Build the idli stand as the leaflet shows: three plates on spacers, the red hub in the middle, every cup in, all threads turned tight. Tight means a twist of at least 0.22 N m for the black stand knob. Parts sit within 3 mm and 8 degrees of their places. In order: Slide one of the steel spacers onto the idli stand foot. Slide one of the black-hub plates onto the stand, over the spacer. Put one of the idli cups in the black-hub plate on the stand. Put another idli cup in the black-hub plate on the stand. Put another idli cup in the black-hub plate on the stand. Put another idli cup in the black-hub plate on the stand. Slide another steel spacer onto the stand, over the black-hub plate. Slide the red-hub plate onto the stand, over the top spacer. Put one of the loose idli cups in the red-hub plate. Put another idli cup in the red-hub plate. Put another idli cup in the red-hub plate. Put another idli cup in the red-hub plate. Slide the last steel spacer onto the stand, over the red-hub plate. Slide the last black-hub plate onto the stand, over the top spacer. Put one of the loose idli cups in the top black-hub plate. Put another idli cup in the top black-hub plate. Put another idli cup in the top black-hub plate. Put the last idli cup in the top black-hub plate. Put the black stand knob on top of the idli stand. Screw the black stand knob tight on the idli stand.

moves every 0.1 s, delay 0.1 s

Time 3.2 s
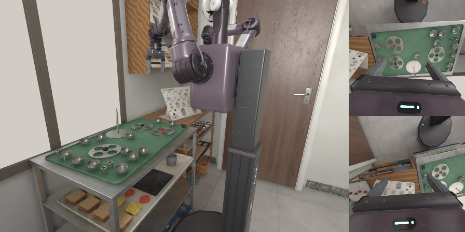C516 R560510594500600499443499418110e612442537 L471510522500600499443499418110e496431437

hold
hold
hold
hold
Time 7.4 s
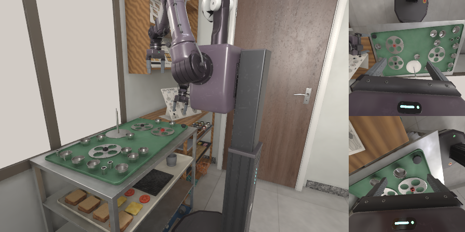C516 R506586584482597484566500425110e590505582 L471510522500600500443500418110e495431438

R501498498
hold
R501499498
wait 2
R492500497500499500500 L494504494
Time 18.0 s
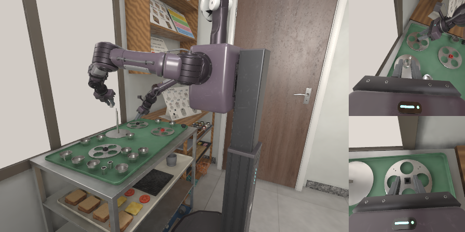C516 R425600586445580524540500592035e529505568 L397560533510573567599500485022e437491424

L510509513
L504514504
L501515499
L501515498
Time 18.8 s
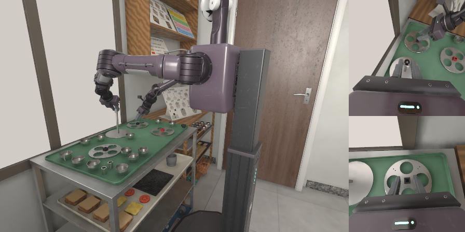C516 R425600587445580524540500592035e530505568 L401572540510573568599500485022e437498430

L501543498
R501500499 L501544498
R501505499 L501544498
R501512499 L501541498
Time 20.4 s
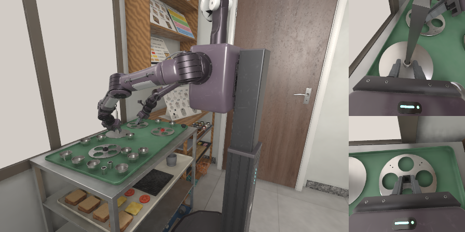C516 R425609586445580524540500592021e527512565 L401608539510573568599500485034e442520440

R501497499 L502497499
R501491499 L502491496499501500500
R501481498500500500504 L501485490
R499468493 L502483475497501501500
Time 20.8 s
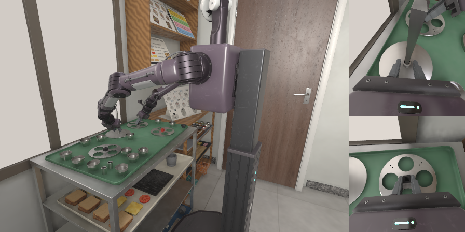C516 R425609586445580524540500592020e528511566 L401607539511573568599500485034e441518440

R496458486500499500500 L505484460494502501534
R493453479 L511486451493504501500
R490452474500499501500 L519491447492505501500
R489453471500498500500 L525495448492505501500
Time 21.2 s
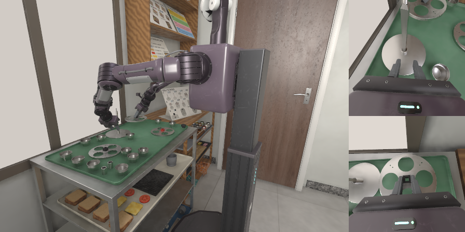C516 R423592581445580523539500592020e529501568 L403600524511578561598501481034e436508425

R489453471 L528497450492505501500
R489454471500499500500 L530498451492506501500
R489456472500498501500 L532498451492506501500e505492465
R490464474 L532498451492506502500
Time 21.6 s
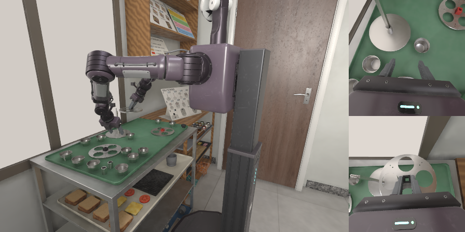C516 R417571569444580522537500593020e527491565 L413598502513585551597500474068e436499407

R491473476500499500500 L532498451492506502500
R491483476 L532498452492506502500e511499465
R491492478 L531498454493506502500
R493498482 L527501458493505502500
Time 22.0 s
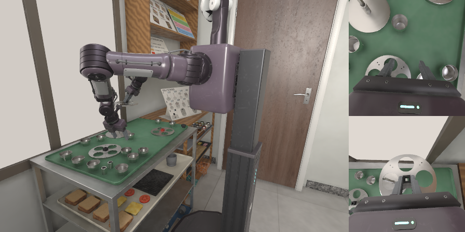C516 R412559557444580521535500594020e522486559 L426597480514590540594501466068e440497390

R496500487 L522502466494504501500
R498499492 L516505478496503500500e506505488
R500499496 L509507489498502501500e503509495
R501499499 L505507495e500505500
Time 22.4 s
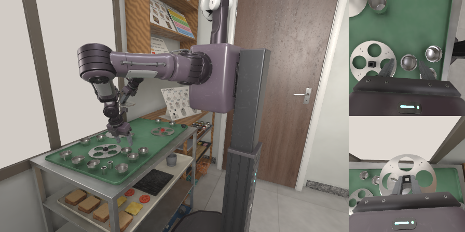C516 R408559551444580521535500594020e519486556 L435598465514593533592500460068e446498379

L503504498
hold
hold
L501499500
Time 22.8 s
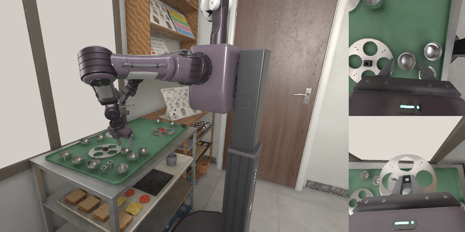C516 R408559551444580521535500594020e518486555 L436601463514594532591500459068e446500378

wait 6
L502499501
hold
hold
L501499500
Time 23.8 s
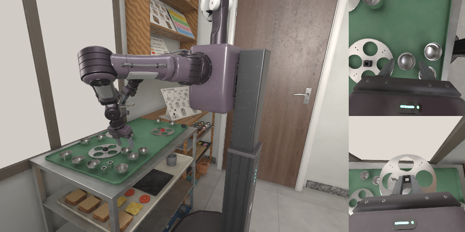C516 R408559551444580521535500594020e518486555 L436601464514594532591500459068e446500378

hold
R501499499
R497499492
R492499484
R488500475
R486501473
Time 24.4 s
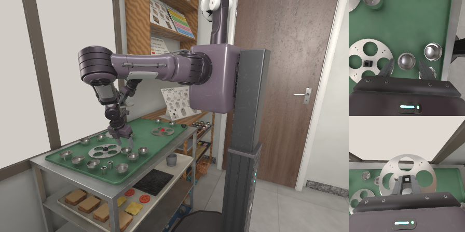C516 R406560547444580521535500594020e516487552 L436601464514594532591500459068e446500378

R491507481501500501500
R497514492
R501516499
R502515501
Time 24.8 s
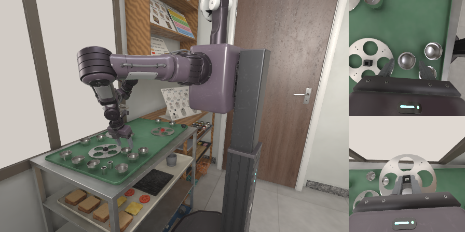C516 R401563539444580522535500594020e511490545 L435601463514594532591500460068e446500378

R502516500
R502518499
R502529500e496516493
R502538500e494522490 Le497500503
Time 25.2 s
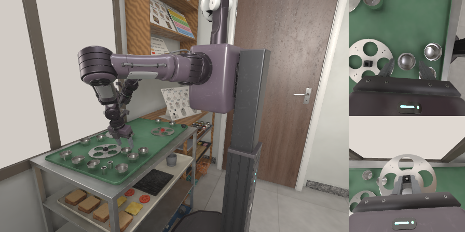C516 R401572539443580521535500594020e510495545 L436601464514594532591500459068e446500378

R502544500e494527488
R502544500 L502500501
R502536500 L502506501
R502525500 L501512501
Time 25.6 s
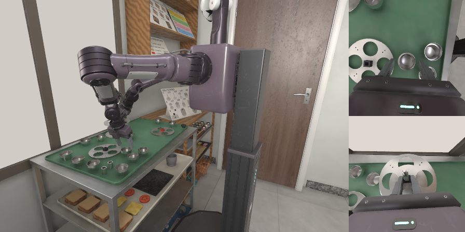C516 R401588539444580521535500594020e508505541 L436601464514594532591500459068e446500378

R502515500 L501513500499500500500
R502508500500500500512 L502510500499500500481
L502504500500500500500
R502499500 L501500500
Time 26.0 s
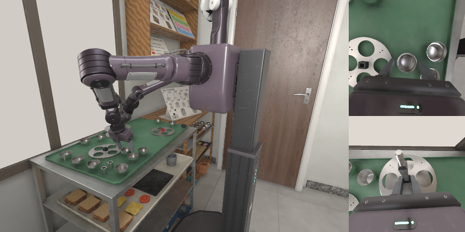C516 R401600539444580522535500594020e507511538 L436606464514594531591500459068e444501381

hold
hold
hold
R503498501 L501498500
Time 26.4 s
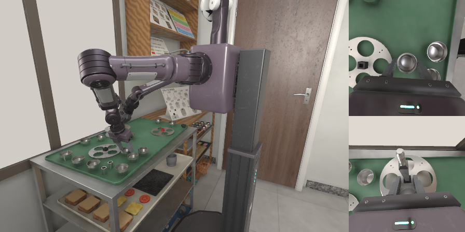C516 R400600539443580521535500594032e507511538 L436606464514594531591500459056e444501381

R505492500 L500490501500499500504
R509486499 L499481505500498500500
R518486497499500499500 L492476515500494500500
R526489499499501498500 L484475527500490500500
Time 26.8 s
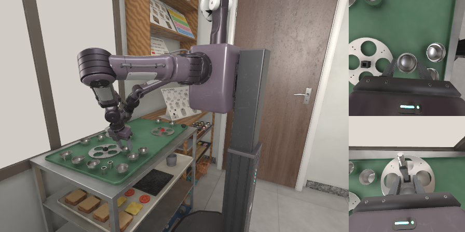C516 R402597539443580521535500594032e508508541 L435603465514594532592500461056e445500380

R532493503499502498500 L476479540500486500500
R535497511500503498536 L471485547499482500500
R538499525500504499500 L469489550500480501500
R540500536499505499500 L469490550500480501500e486498546
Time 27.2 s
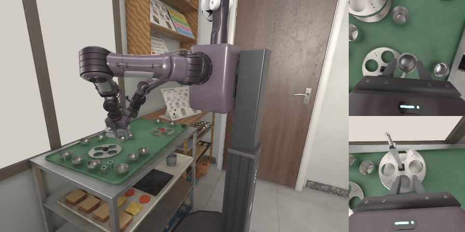C516 R413593539445581522537500593032e514502552 L427595478509594533597499477056e440498392

R540500543499506498500 L469490549500480501500e490499552
R539501546499506498500e528494527 L469490550500480501500e492501554
R537502547499506499500e527493525 L469492549500480501500
R536501547500507499500e529495522 L469492548501481501500
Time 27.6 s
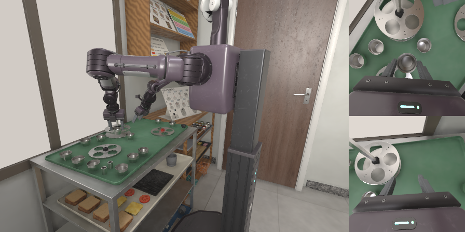C516 R432594557450582526545500589069e528499566 L412590504497594533599499511056e436498413

R536502546500507498500e531500520 L471494544501482501500
R536502546499506499500e531499519 L475496537500484501500
R536503546499506499500e530498516 L483501525500489501500
R536502545499507499500e529498513 L491505513500494501500
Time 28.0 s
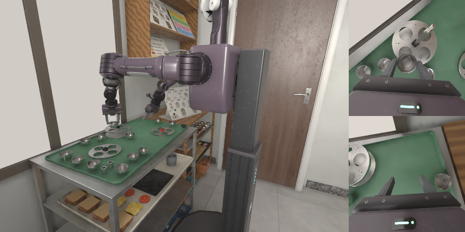C516 R446595575453583529553500585068e542497576 L400588522489594532594499535056e438500436

R532502539500506499500e526504511 L496506504
R527505532500504499500e523510509 L499505499
R518507522500503499500e514513506
R510508512500502499500e503508501
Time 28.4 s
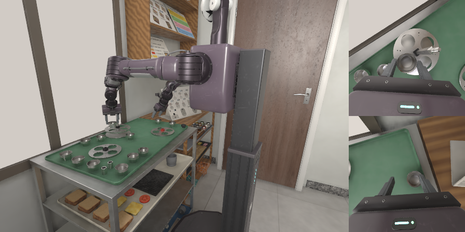C516 R462597595457584533561500579068e556498581 L397590528485594531590500543056e440502442

R504506504e497505500
R501503501e497505499
R501501499e495502500
hold
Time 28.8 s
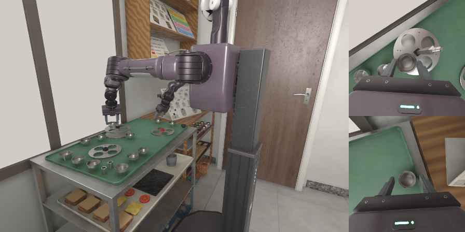C516 R465600599458585533562500578068e558500582 L397591528485594531590500543056e440502442

hold
hold
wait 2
R500499498 L501499498
L501499497
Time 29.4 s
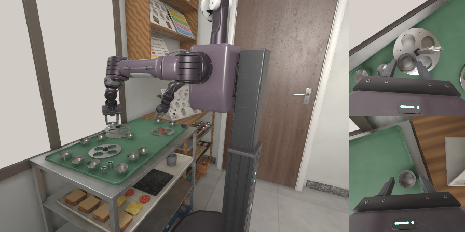C516 R465600599459585533562500578068e558500581 L397591528485594531590500543056e440502442

R500499498
hold
hold
hold
L501506499500499500500
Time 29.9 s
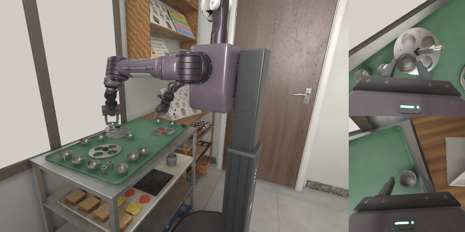C516 R465600598459585533562500578068e558500581 L397591527485594531590500543056e440502442

R501500499 L501513499
R500506499 L501518498
R500512500 L501518498
R500513500 L501514499
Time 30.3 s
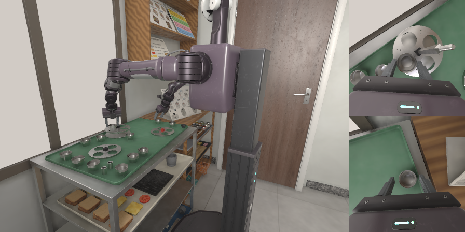C516 R465601598459585533562500578068e557501581 L397595528485594530590500543056e441505443

R501509499500501501481 L500508499500500500510
R501504498 L501503498500500500508
R501500499500500500500
hold
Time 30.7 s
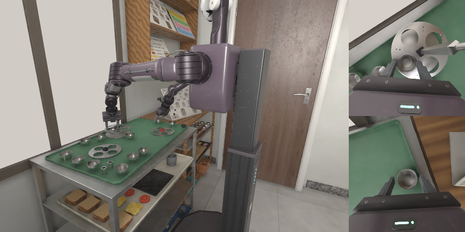C516 R465606599458585533563500578068e556503581 L396601528485594530590500543056e441508445

L501499499
hold
R500497499 L501498498
R499490498500499500500 L501491498
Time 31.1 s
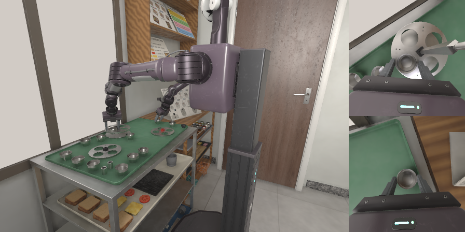C516 R465606599459585533563500578056e556503581 L397601528485594530590500543064e441508445

R496481495500498500500 L500484496
R487475487500493500500 L497483491499498499500
R476475478500486500500 L492487483497496498504
R464479469501480500500 L484495473495493497500
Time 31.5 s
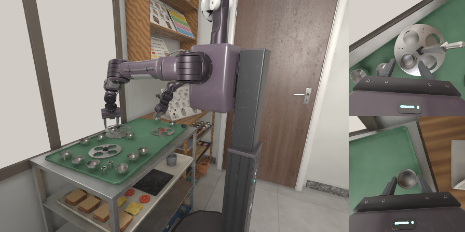C516 R460598595456585530556500583056e556500581 L395595525485595529589500545064e441505443

R456485463500477500500e468495488 L479504464493491495500
R453488460500475500500e463495484 L479508464492491495500
R454490459500474500500 L483509468493492496500
R455490459500474501500 L491510480496495498500
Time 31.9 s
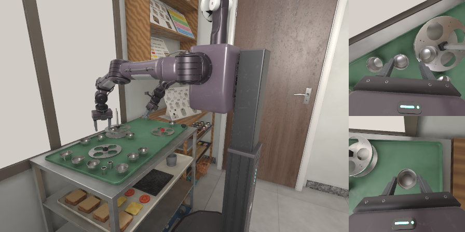C516 R440592580449585512523500597056e545497577 L386597512489598517583500556068e441505445

R456490459500474501500 L498509490498498499500
R456491459500474500500 L502507496
R457492460500475500500 L502504497
R460493464500477501500 L502502497
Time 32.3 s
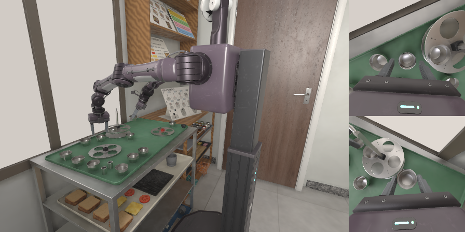C516 R419589563448585491483500599056e528498567 L383601509490599514581500559068e444509450

R466496469500480501500 L503500497
R478500478500486501500
R489504487500493501500
R497505496500497500500
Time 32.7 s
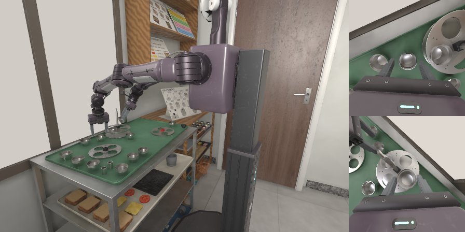C516 R406588551452585478458500591056e514503551 L383601508490599514581500559068e444509450

R501504499
hold
hold
hold
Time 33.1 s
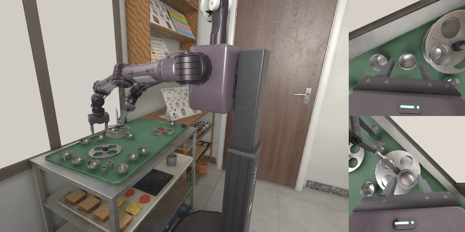C516 R405590551452585477457500590056e511506547 L383601508490599514581500559068e444509450

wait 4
R505499500 L505498498
R506499500 L506498498
hold
hold
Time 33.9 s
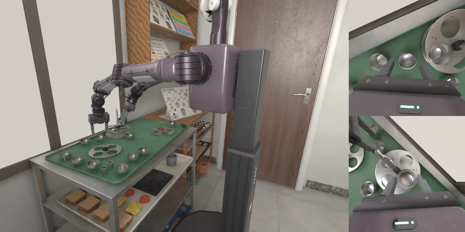C516 R405590551452585477457500590056e512505549 L383601508490599514581500559068e443509449

hold
R503506500
R503513500 L503500498
R503517499 L504507499
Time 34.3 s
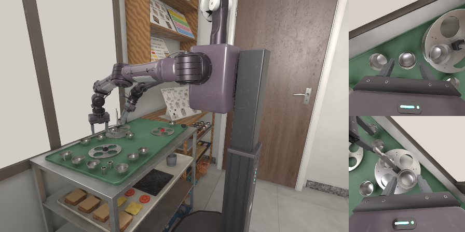C516 R405592551452585477457500590056e512506548 L384601508490599514581500559068e443509449

R503517499 L504513499
R503514499 L504513499
R503508499500500501510 L504508499500500500481
R503503499500500501508 L504503498
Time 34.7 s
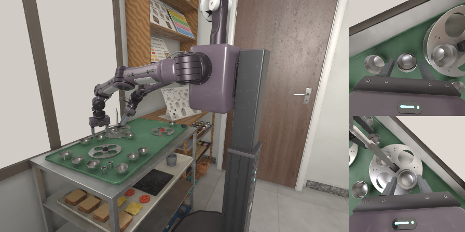C516 R405599551452585477457500590056e510512545 L384606509490599514581500559068e445512451

L504500497
hold
hold
hold
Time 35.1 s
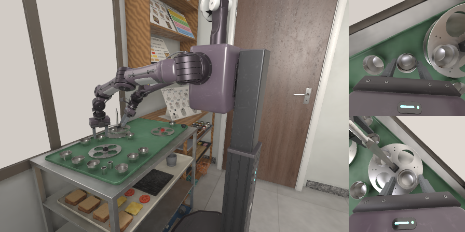C516 R405600551452584477457500590064e510513544 L384607509490599514581500559057e446513452

R504497500 L504497498
R505491500 L504490498500499500500
R507485501 L505480498500498500500
R513482502 L512468500500494500500
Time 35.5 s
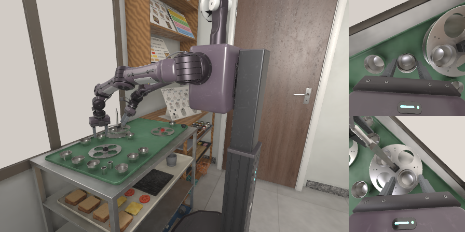C516 R405598551452584477457500590064e511512546 L384604509490599514580500560055e445512451

R522482505 L520459504500490500500
R535486509 L530461514500485500500
R545493512 L539470525500480500500
R550497514500500499500 L543483535500478500500
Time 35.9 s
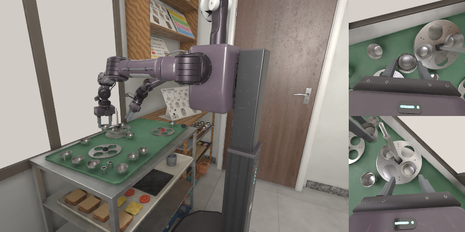C516 R417591553451584477457499590064e520502559 L393589513487598512568500574055e440502443

R551497514e535485529 L541494540500478500500
R552498513 L535502538499480500500
R550498513e541497525 L527505534500483500500
R543498511 L517508523500488500500
